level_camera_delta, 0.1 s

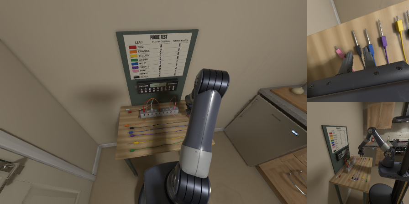R 327 692 513, 31 95 4, 13 0 -99, 28. Base. Head -8 45. Camera 1609, 0 71 71, 100 0 0

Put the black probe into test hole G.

R500512500500499500500 B500500500 E500500
